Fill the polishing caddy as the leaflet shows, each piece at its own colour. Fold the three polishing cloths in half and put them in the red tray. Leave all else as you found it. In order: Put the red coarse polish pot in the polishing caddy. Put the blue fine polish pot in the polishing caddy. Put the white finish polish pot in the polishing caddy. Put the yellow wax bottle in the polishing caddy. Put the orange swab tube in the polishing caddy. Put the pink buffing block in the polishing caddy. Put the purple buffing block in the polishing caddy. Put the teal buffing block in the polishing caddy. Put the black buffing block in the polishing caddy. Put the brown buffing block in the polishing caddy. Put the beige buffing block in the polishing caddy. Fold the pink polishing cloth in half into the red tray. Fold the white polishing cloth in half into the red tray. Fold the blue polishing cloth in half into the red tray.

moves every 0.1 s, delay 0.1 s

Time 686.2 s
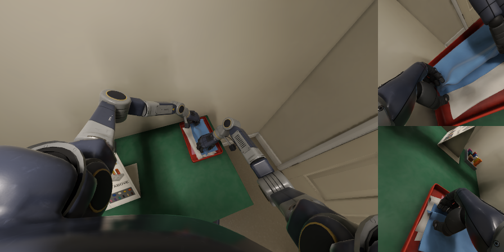C556 R524679327500600500403500476030t515525624i521570626m504569626r487570621l472572609e574621266 L504679372486599505407489465030t515476624i521430625m504431625r488430622l472428610e437578326 E512556

L496499498498500504500
L495499497499500503500
L496500497
L497500497500500501500
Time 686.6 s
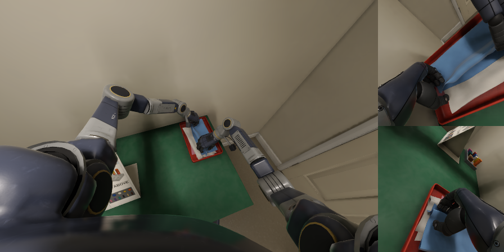C556 R524679327500600500403500476030t515525624i521570626m504569626r487570621l472572609e574621266 L502679371480598503408482466030t515476624i521430625m504431625r488430622l472428610e438577326 E512556

L497499498
L498499498
hold
L499499499
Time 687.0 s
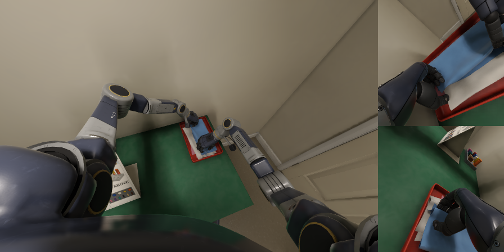C556 R524679327500600500403500476030t515525624i521570626m504569626r487570621l472572609e574621266 L501679371479598503408482466030t515476624i521430625m504431625r488430622l472428610e437576326 E512556

hold
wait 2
Rt500501500i500497499m500499499r500493500l500493500
R499499499t500506499i500495499m500498499
Rt500504500i500494500m500495500r500495500l500495500
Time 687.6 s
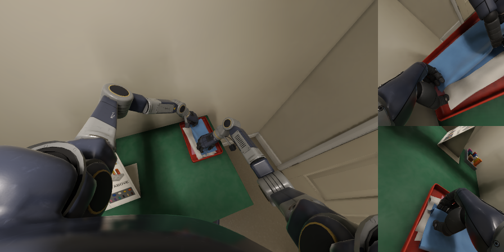C556 R524679327500600500403500476028t515525624i521568625m504569625r487567622l472569609e574621266 L501679371479598503408482466030t515476624i521430625m504431625r488430622l472428610e437576326 E512556

R499499498r500496500l500496500
R499500498t500502501i500496501m500496501
R499500498t500502501i500496500m500495500
Rt500503501i500494500m500495500r500496500l500496500
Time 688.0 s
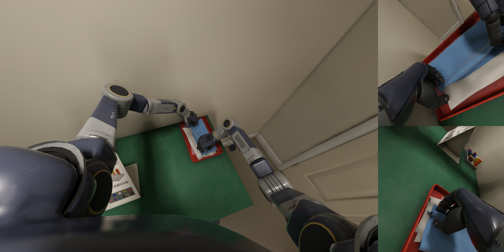C556 R524679327500600500403500476018t515530624i521562626m504563626r487561622l472563609e574621266 L501679371479598503408482466030t515476624i521430625m504431625r488430622l472428610e437576326 E512556

Rt500505500m500494500
Rt500502500i500498500m500499500r500495500l500495500
Rt500507498i500496499m500498499r500493500l500494500
Rt499504500i500495500m500496500r500497500l500496500
